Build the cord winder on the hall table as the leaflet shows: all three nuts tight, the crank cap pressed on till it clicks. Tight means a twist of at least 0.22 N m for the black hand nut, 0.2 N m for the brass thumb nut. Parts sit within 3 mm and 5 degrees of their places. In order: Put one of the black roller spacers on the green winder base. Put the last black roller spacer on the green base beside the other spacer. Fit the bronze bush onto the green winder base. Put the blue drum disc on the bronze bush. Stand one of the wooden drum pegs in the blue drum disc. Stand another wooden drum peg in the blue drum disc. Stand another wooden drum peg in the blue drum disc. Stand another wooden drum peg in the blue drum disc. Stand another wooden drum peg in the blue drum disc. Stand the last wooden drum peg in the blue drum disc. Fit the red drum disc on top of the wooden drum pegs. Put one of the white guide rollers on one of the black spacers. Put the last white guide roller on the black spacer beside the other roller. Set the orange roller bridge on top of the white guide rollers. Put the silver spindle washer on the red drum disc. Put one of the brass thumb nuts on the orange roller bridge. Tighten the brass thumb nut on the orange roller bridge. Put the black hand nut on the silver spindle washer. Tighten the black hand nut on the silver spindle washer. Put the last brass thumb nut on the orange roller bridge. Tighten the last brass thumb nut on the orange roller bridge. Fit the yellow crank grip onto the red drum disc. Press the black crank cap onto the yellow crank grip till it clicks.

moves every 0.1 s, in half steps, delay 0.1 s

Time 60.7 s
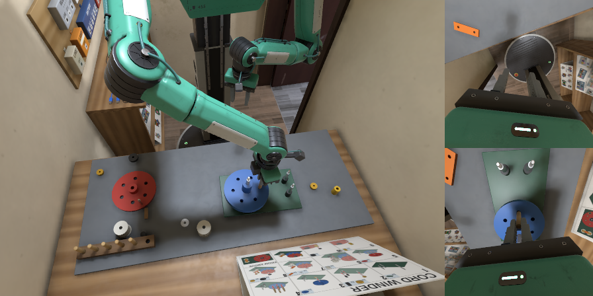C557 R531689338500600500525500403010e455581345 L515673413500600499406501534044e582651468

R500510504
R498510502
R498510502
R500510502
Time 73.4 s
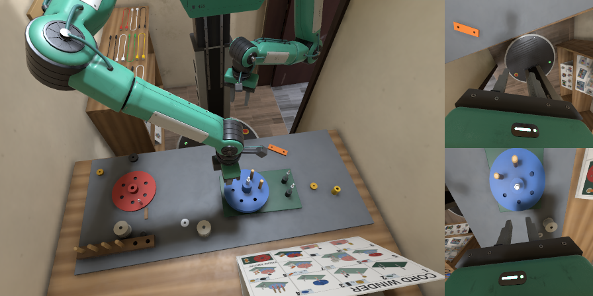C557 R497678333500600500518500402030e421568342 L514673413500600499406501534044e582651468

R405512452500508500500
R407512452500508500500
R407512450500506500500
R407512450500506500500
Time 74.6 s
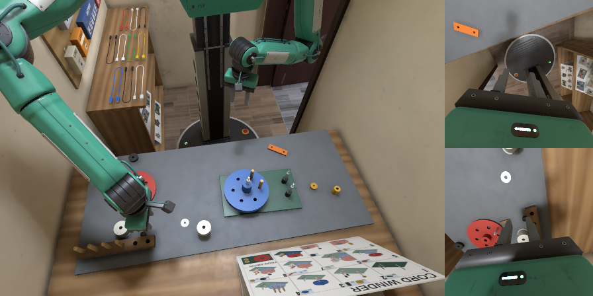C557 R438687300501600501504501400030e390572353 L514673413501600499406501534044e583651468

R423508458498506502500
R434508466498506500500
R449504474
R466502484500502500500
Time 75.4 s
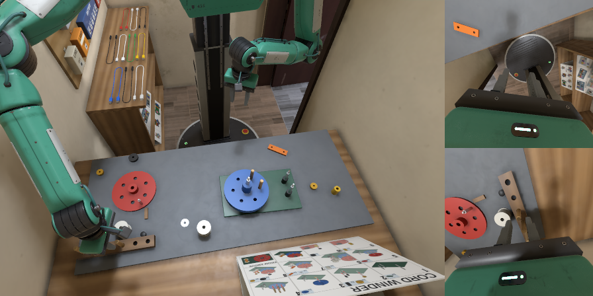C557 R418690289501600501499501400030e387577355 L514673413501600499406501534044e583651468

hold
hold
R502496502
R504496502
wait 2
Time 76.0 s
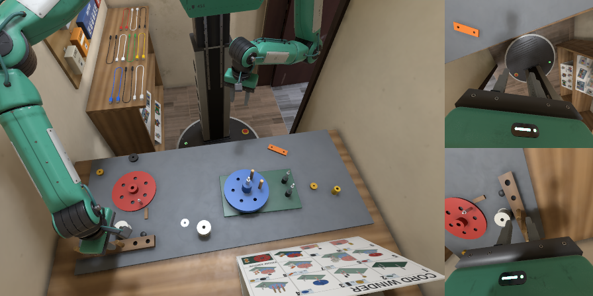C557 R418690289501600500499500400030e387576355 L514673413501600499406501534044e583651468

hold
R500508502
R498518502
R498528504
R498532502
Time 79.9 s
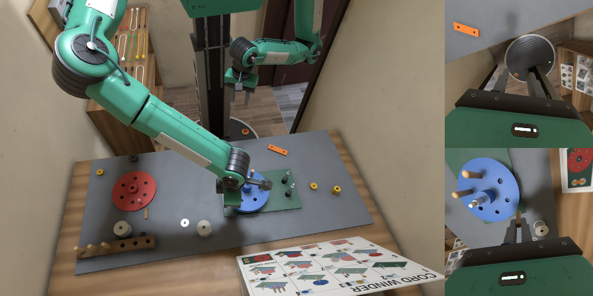C557 R510685321500600500499500400010e441576342 L515673413500600499406501534044e582651468

R575504527
R556504521
R538506515
R517504508
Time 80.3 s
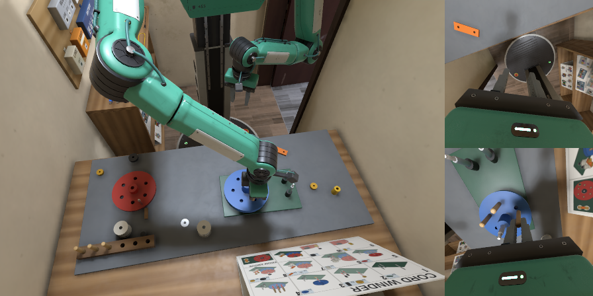C557 R525686326499600500499500400010e452579344 L515673413500600499406501534044e582651468

R505500505
hold
hold
hold
hold
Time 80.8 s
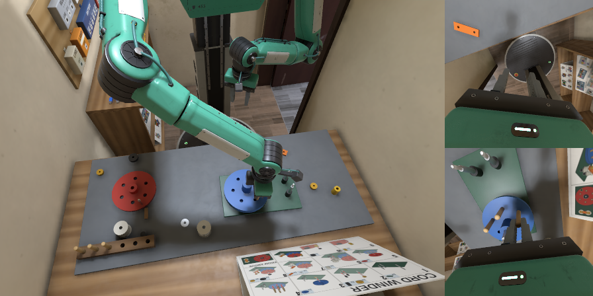C557 R527687327500600500499500400010e452579344 L515673413500600499406501534044e582651468

hold
R496500500
hold
R498498502
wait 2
R500500502
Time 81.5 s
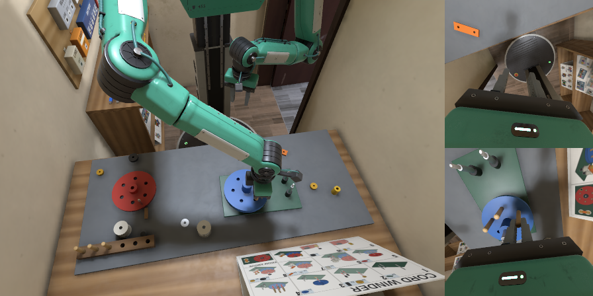C557 R526687326500600500499500400010e452579344 L515673413500600499406501534044e582651468

R500504502
R500506502
R500508502
R500510504
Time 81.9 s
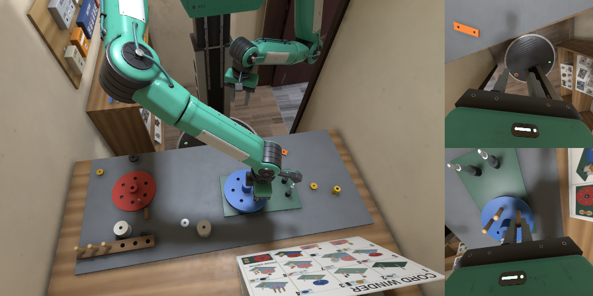C557 R526689326500600500499500400010e453580345 L515673413500600499406501534044e582651468

R498510504
R498512504
R498518502
R500498502
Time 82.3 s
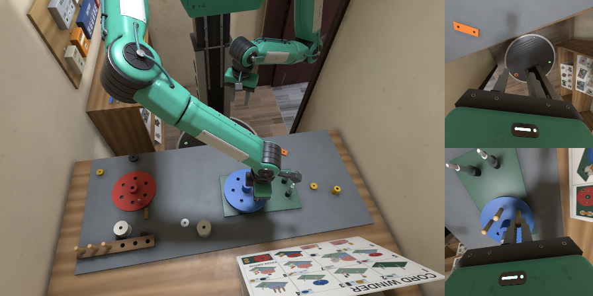C557 R526689326500600500499500400010e453581345 L514673413500600499406501534044e582651468

hold
hold
hold
hold
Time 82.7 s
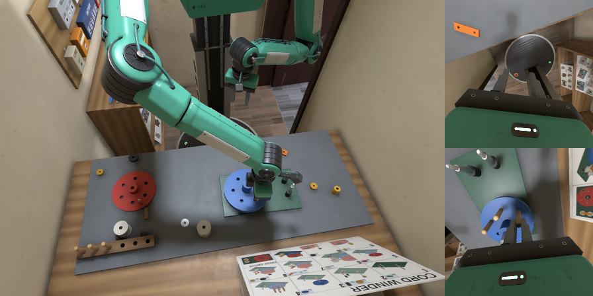C557 R527689326500600500499500400010e453581345 L515673413500600499406501534044e582651468

hold
R498500502
R498504502
R498508502
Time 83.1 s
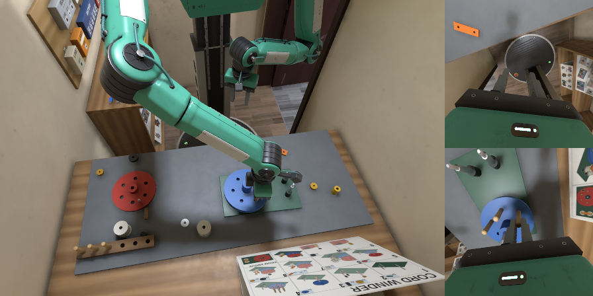C557 R527689326500600500499500400010e453581345 L515673413500600499406501534044e582651468

R498512504
R500498502
R498498502
hold
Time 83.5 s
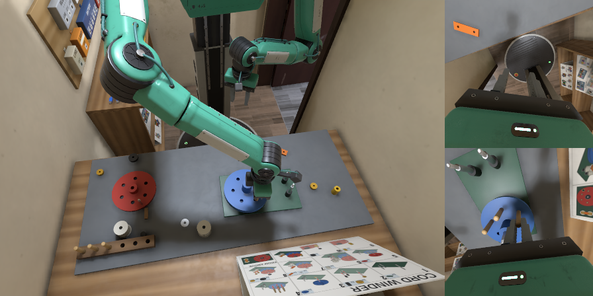C557 R526689326500600500499500400010e453581345 L515673413500600499406501534044e582651468

hold
hold
hold
R498500502
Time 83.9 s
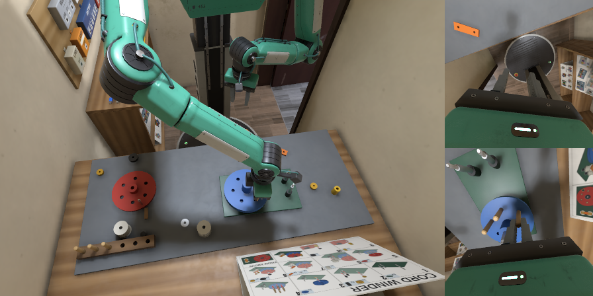C557 R526689326500600500499500400010e452581345 L515673413500600499406501534044e582651468

R498502502
R498502504
R496502503
R496502501
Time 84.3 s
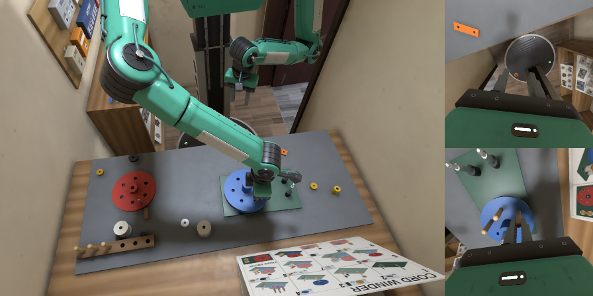C557 R526689327500600500499500400010e452581345 L515673413500600499406501534044e582651468

R498502500
R502500500
R504498502
hold
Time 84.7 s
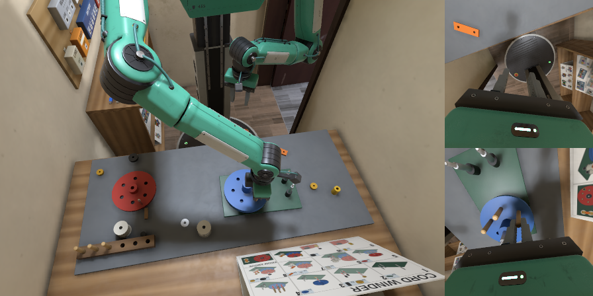C557 R526689327499600500499500400010e453581345 L514673413500600499406501534044e582651468

R501498504
hold
R498500502
hold
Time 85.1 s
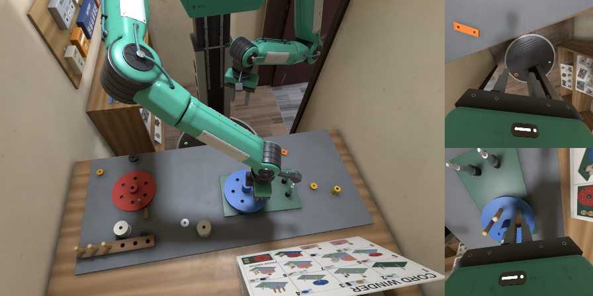C557 R526689327500600500499500400010e452581345 L515673413500600499406501534044e582651468

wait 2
R498502502
R498506502
R498510500
R500510500
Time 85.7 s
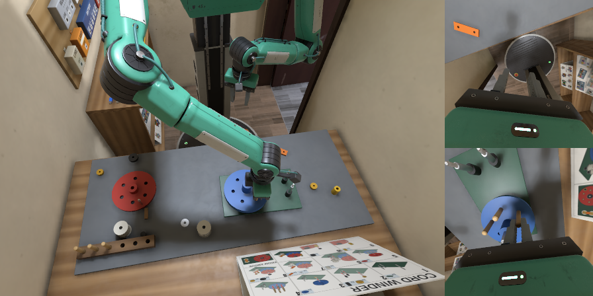C557 R526690327500600500499500400010e453582345 L515673413500600499406501534044e582651468

R500510500
R500508500500500500511
R500504500
hold
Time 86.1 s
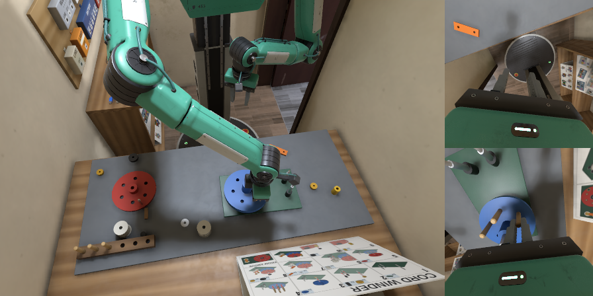C557 R526692327499600501499501400021e453584346 L515673413500600499406501534044e582651468

hold
hold
hold
hold
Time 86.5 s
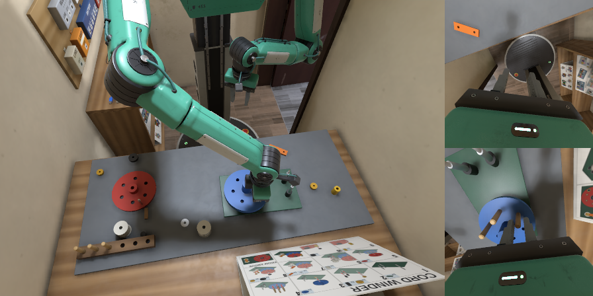C557 R526693327499600501499501400021e453584346 L515673413500600499406501534044e582651468

R500482502
R498462502
R490446499
R476446495
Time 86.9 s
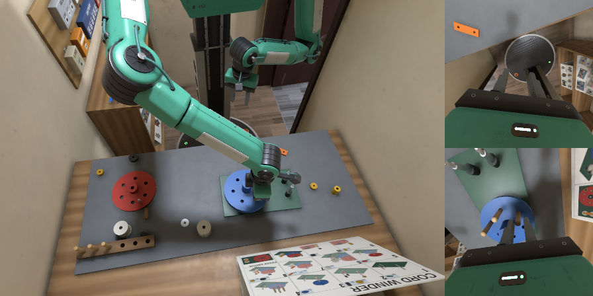C557 R526688326500600500499500400021e451579344 L515673413500600499406501534044e582651468

R455458488
R436478482500500500509
R417494474
R403504470
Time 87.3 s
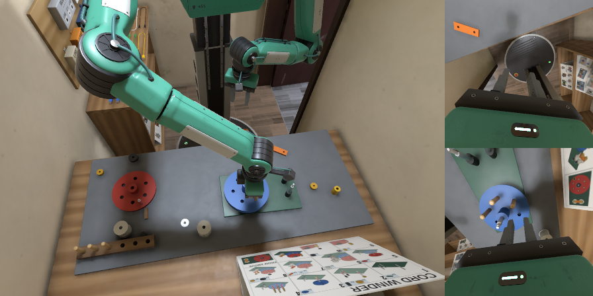C557 R516681323500600500499500400030e439573341 L515673413500600499406501534044e582651468

R397508469e423490501
R397508469e427490503
R399506467
R399508469
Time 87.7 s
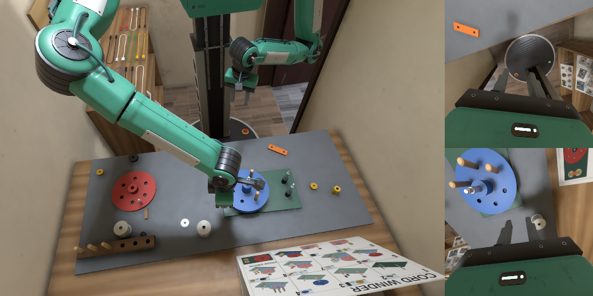C557 R494682316500600500499500400030e422571342 L514673413500600499406501534044e582651468

R399508469
R399508469
R399506469
R401506470e443498517
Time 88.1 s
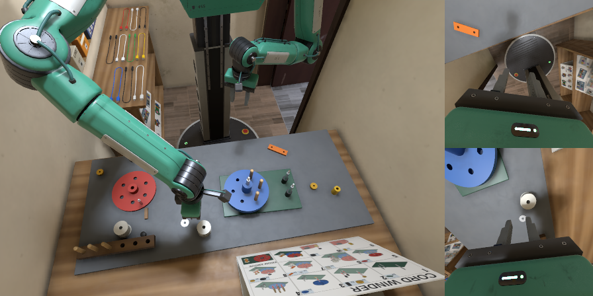C557 R473684309500600501499501400030e408572345 L514673413500600499406501534044e582651468

R397506469e447498518
R399506467e453502518
R401508470
R401508470
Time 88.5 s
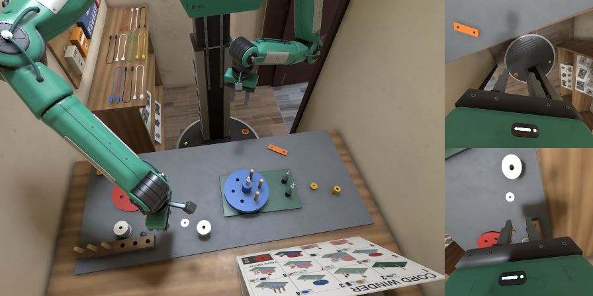C557 R451686302500600501499501400030e397571349 L514673413501600499406501534044e583650468

R401506470
R401506468
R399506469498500500500
R403506470
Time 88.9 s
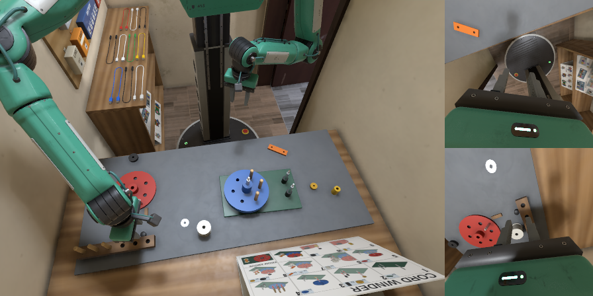C557 R430688295500600501499501400030e388574354 L514673413501600499406501534044e583650468

R413504473
R426504479
R446502483
R463502489
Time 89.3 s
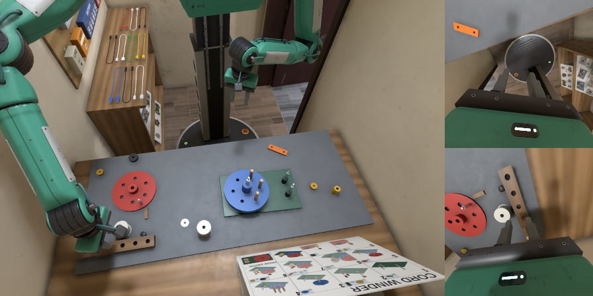C557 R412690289501600500499500400030e385577357 L514673413501600499406501534044e583650468

R482500496
hold
hold
R502496502
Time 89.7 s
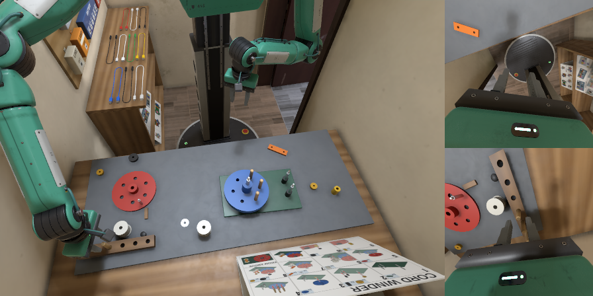C557 R408690288501600500499500400030e385578357 L514673413501600499406501534044e583650468

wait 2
R504496502
hold
R503496504
hold
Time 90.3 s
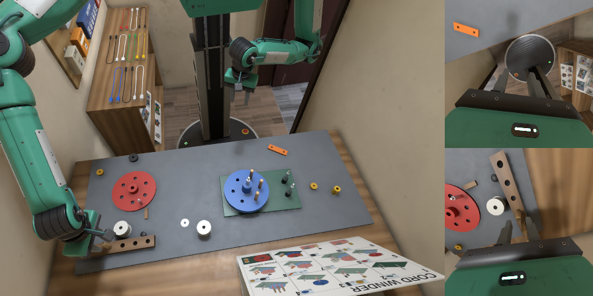C557 R409690288501600500499500400030e384578357 L514673413501600499406501534044e583650468

hold
hold
R502508502e513502494
R502518502e517516492
R502528500e521526495
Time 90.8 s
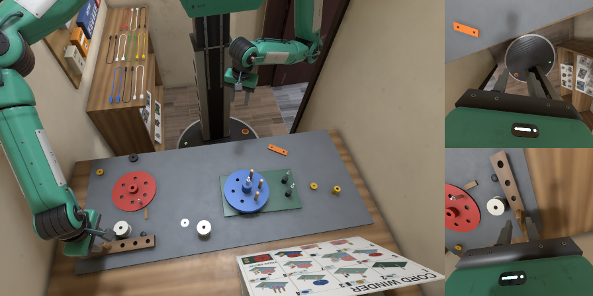C557 R409692288501600500499500400030e386578356 L514673413501600499406501534044e583651468

R502532502
R502528502
R502518502
R500508502
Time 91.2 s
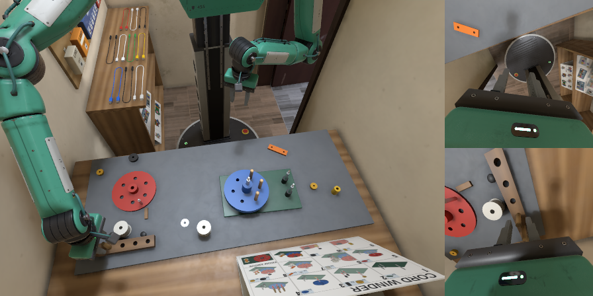C557 R409698288501600500499500400030e389583356 L514673413501600499406501534044e582651468

hold
hold
R501496504500500502470
hold
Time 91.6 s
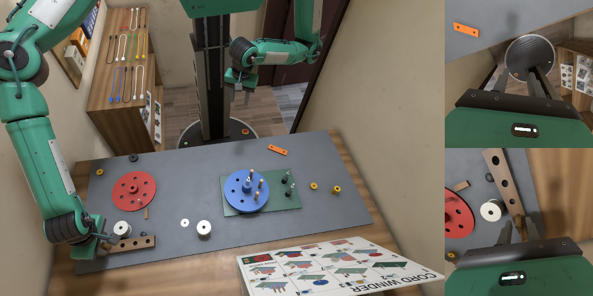C557 R409699288501600500499500400030e389584356 L514673413501600499406501534044e582651468

R502498502500500500500
R502498502
hold
hold
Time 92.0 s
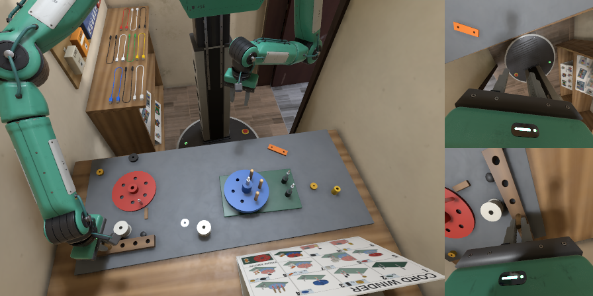C557 R409699288501600500499500400010e390584356 L514673413501600499406501534044e582651468

R502480502
R503460504
R511446507
R524444517
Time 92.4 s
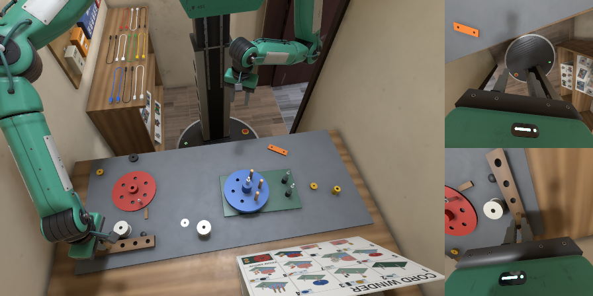C557 R410693288500600500499500400010e386578356 L514673413501600499406501534044e582651468

R549454528
R571468541
R589482549
R594490552e522482483
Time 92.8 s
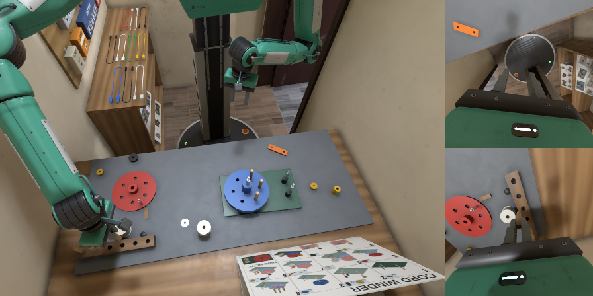C557 R423686296500600500499500400010e384571356 L514673413501600499406501534044e582651468

R596496556
R598494556
R596496558
R598496556
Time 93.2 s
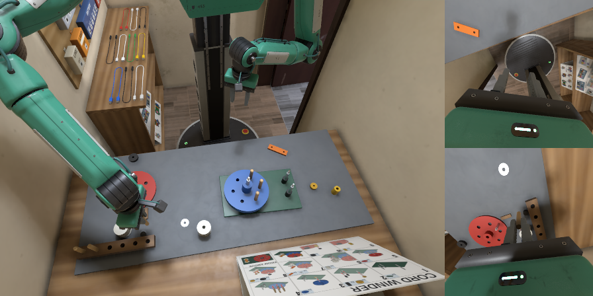C557 R443686307500600500499500400010e390569352 L514673413501600499406501534044e582651468

R598498556
R600498557e553502476
R598496556e560502475
R600496557
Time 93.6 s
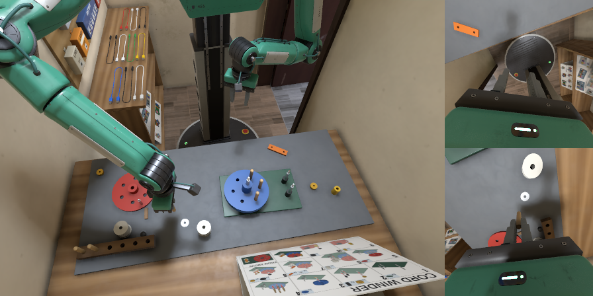C557 R464685319500600500499500400010e400569347 L514673413501600499406501534044e582651468

R596498556
R596498556
R596496556
R598496556e576512485
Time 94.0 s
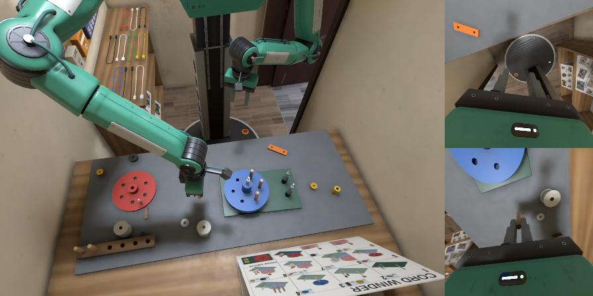C557 R484685330500600500499500400010e413572344 L514673413501600499406501534044e582651468

R596496554e580512488
R594498554e580514492
R584500551
R571504543
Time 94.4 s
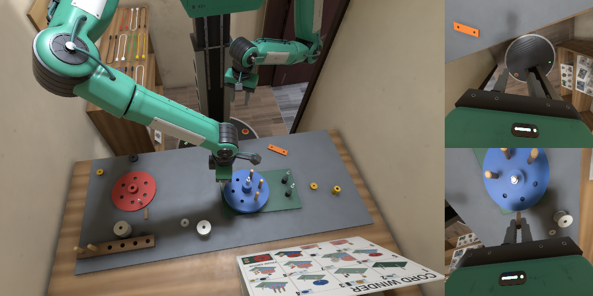C557 R503685341499600500499500400010e429575342 L515673413501600499406501534044e582651468

R554506533
R538506521
R519504512
hold
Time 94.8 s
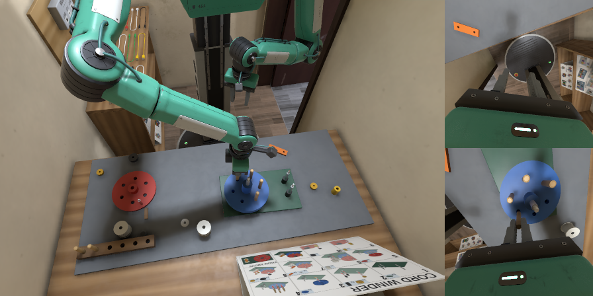C557 R512687346499600500499500400010e437578342 L515673413500600499406501534044e582651468

hold
hold
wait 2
R498500500
hold
